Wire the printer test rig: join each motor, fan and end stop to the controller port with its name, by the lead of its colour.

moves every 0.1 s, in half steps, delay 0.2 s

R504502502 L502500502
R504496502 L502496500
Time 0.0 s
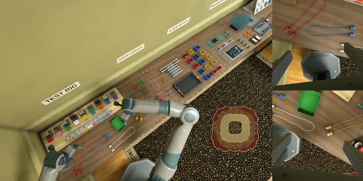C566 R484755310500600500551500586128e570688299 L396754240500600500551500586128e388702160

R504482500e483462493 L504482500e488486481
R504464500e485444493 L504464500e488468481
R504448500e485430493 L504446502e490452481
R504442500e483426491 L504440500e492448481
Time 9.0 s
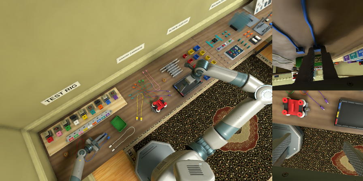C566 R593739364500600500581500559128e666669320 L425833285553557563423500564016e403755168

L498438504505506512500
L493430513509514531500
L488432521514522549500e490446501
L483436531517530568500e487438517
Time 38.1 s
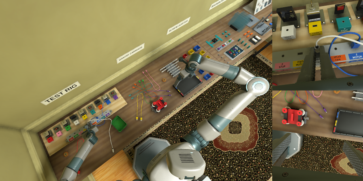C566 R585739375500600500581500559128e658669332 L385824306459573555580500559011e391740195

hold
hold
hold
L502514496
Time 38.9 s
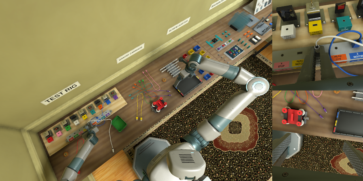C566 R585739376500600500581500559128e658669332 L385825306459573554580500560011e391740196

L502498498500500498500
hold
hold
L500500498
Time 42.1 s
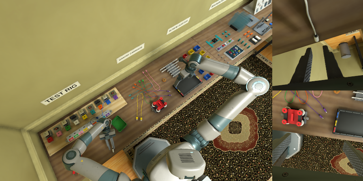C566 R585739376500600500581500559128e658669332 L444824254519567428596501527027e398736237

hold
hold
L498502498
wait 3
L502510494
L503520490500500498500
L503534484
L503540482e502516502
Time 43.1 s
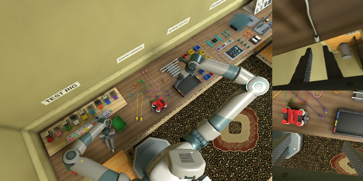C566 R585739376500600500581500559128e658669332 L444825254519567428596501527027e398737236

L505540482
L503534486
L503524490
L500516494
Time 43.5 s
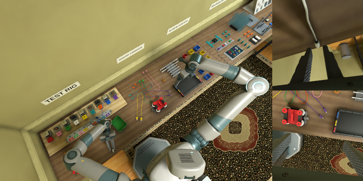C566 R585739376500600500581500559128e658669332 L444830251520567428596500527027e398739236

L500510496
L500506496500500500473
hold
hold
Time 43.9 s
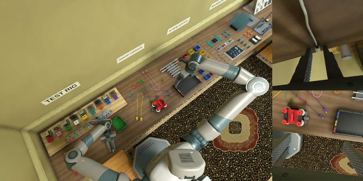C566 R585739376500600500581500559128e658669331 L444833250520567428596500527022e398741236

hold
L500500498
L500490498
L500476498502500500500
L496456502504500500500
L487436507508500505500
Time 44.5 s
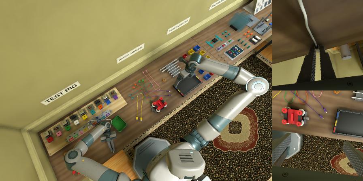C566 R585739376500600500581500559128e658669331 L444832250520567428596500527011e398740236

L466424521515498511500
L443420535527498516500e485416459
L420420550536496523500
L407420561544494528500
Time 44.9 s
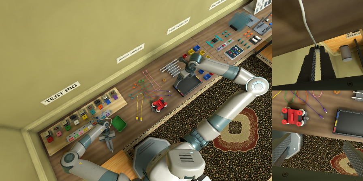C566 R585739376500600500581500559128e658669331 L441821253517572433596502527011e395730230

L400422566550492530500
L396426568552492530500
L392440571552492528500e494452425
L388456573552492528500e496470431
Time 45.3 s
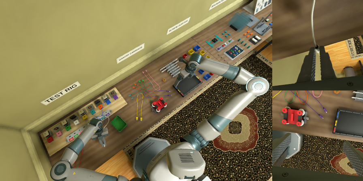C566 R585739376500600500581500559128e658669332 L426808262508588452594509532011e393719220

L383476577552492526500e497486442
L379490578552492526500
L377500580554490527500
L377504580554490525500
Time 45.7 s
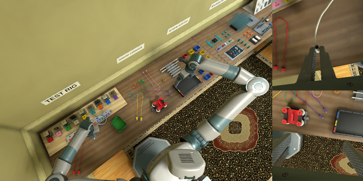C566 R585739376500600500581500559128e658669331 L404799277492599486590513541011e392713204

L377508580556490525500
L377514580556492525500e497532464
L379520580556492523500
L381522580556494521500
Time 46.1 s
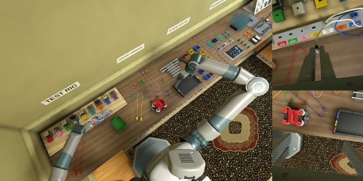C566 R585739376500600500581500559128e658669331 L382799292477596518585511551011e391718196

L392528573553494518500
L409536561545494516500
L436552541531496513500
L464566523519498508500
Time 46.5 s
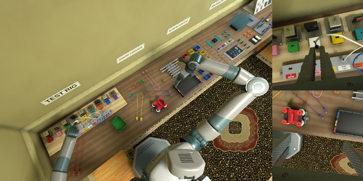C566 R585739376500600500581500559128e658670331 L361803306465582545582503557011e391727193

L487574511
L498574504
L502560500
L504544498e501514514
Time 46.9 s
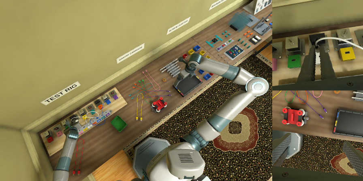C566 R585739376500600500581500559128e658670331 L354812310461575554581500559011e391733195

L502524496
L502510498
L502504498
hold
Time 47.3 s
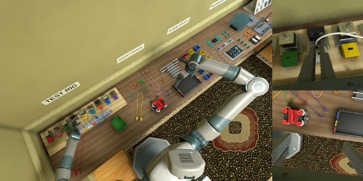C566 R585739376500600500581500559128e658669331 L354821311461574554581500559011e391737197

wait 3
L502500498
hold
hold
L502504498500500502500
L504508498500500504500
L504514498
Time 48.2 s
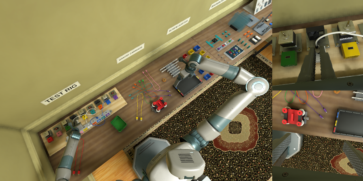C566 R585739376500600500581500559128e658669331 L354821311461575554581500559011e391737197

L504520498
L502524496
L504526496
L504530494
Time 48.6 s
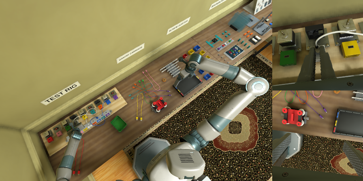C566 R585739376500600500581500559128e658669331 L354823310459574554581502559011e391739197

L504534494
L504532494
hold
hold
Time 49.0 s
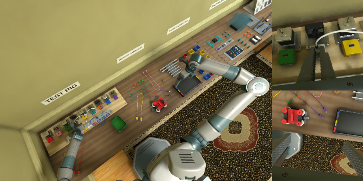C566 R585739375500600500581500559128e658669332 L355825310458572555581502559011e391741197

L502514496
L502504498
L502500498
L502498498498500498513
hold
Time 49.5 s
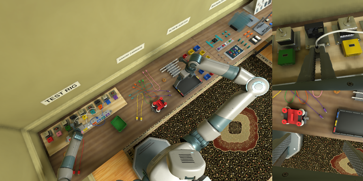C566 R585739376500600500581500559128e658669332 L355825310459573554581502559011e391740197

hold
L502498498
L502498498
L504492494
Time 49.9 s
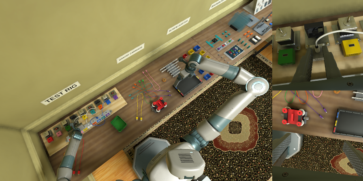C566 R585738375500600500581500559128e658669331 L355825310459574554581502559024e391740197

L507484491
L511466483
L516448477
L518424475
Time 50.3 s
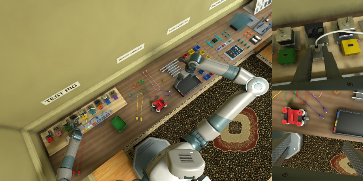C566 R585739376500600500581500559128e658669331 L355823310459574554581502559024e391738195

Re494496502 L518408477e501450464
L516396481502498496500
L515394485505494490500
L516408495514486477500
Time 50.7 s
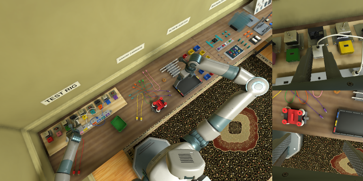C566 R585738375500600500581500559128e658669331 L358809306459574554581502559024e391731188

L514428505525478462500
L515450517537470445500
L512464523542464433500
L514472529542460423500
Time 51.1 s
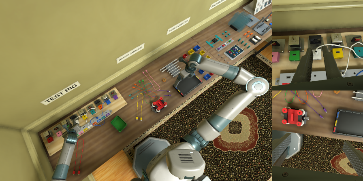C566 R585739376500600500581500559128e658669331 L361793305466574558573482566024e392727182

Re496496502 L512472529541460419503e500506496
L512472529537460419500
L510468529537462419500
L506460527535462421500
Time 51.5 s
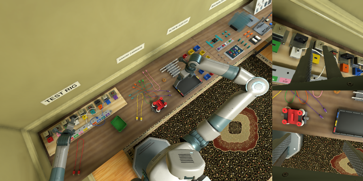C566 R585738376500600500581500559128e658669331 L363787310484569570537438569027e392729181

L496450524536460427500
L486438523536458433500
L478430520537458437500
L474424520539460437500
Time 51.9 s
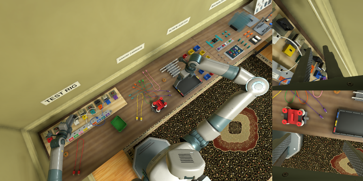C566 R585739376500600500581500559128e658669331 L363780315496557582485418556027e392732179

L472422520541462437500
L472424520541466435500
L474424520542470433500
L478430518538472433500
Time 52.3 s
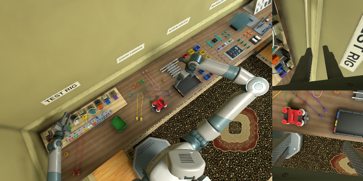C566 R585739375500600500581500559128e658669331 L358766319493538592442423527027e393734177

L485438515533474435500
L493450511529474436500
L501460508525472438500
L506466504523472438500
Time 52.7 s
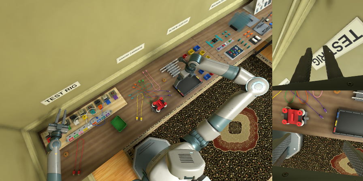C566 R585739375500600500581500559128e658669331 L354754323488520597413451499027e393735178

L508468503523474440500
L510476501523476438500e500464504
L516484501523478438500
L532504497517478435500
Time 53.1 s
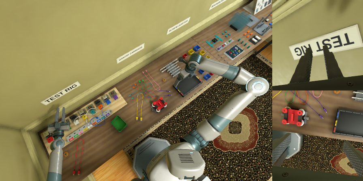C566 R585739375500600500581500559128e658669331 L355748324479513597403485481027e393728177

L549520494509478435500
L563538489502476432500
L570552484498474432500
L569568472491470433500
